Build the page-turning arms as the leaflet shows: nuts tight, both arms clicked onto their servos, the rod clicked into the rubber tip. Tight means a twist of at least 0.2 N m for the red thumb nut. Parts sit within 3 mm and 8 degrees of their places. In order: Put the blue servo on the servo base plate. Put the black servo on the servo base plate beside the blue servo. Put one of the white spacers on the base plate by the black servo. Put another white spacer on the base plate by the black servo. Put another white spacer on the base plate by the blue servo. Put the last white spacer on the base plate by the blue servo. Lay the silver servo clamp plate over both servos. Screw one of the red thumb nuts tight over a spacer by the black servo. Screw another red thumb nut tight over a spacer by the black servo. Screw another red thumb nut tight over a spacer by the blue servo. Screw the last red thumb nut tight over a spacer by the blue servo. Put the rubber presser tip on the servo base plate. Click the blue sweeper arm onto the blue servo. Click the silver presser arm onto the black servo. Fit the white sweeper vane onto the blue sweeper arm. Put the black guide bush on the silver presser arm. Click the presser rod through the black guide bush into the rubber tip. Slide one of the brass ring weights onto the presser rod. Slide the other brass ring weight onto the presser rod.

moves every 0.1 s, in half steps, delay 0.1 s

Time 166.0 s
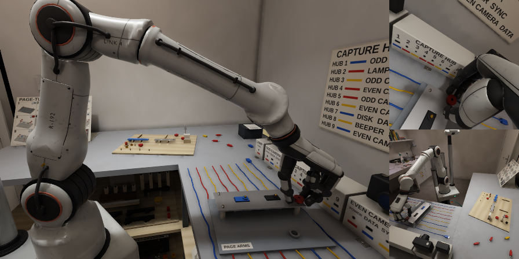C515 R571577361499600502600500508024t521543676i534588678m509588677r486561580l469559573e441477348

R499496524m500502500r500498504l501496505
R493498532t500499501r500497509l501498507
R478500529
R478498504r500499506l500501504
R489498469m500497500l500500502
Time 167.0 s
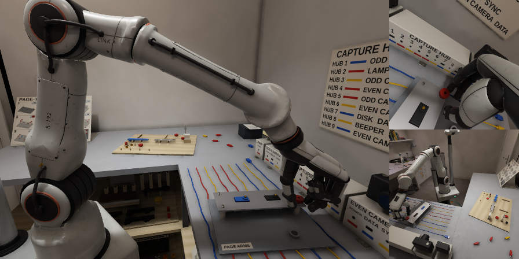C515 R571577355500600502600500508025t521543676i534592679m508587677r486557591l469556583e440477347

R510498537i499499500r500500501
R495496545i500501500l501499501
R499496551t504503500r500500501
R492496543
R465498525t504507499
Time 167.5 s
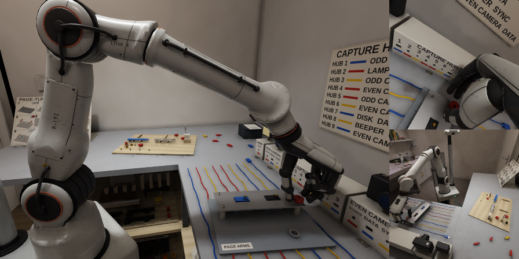C515 R573577366499600502600500508029t521539677i533590678m509589677r486557593l470555584e444478348

R458498494t501502500
R478498464r500500501
R497500440t499499500m499497499
R500504430m498492498
R512502450m499492498
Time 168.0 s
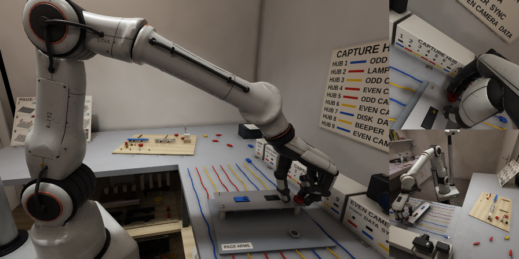C515 R569577360500600502600499509030t522543676i535596679m509593678r486557593l470555584e438477348

R535502484i498492499m500498500
R536500518i499493499m500501500
R510498537i500499500l500500501
R494496546
R499496551
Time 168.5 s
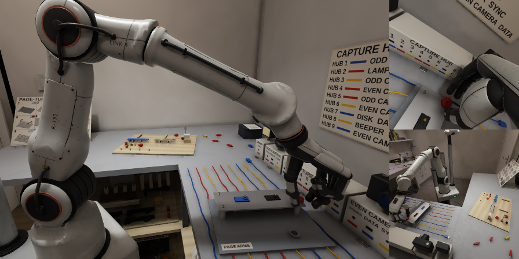C515 R573577360499600502600501508029t518539677i533589678m509590678r486557594l470555584e444478347

R492498543t505506499
R465498525t504507499
R458498494t501502500
R481498463t499500500
R499502441t499499500
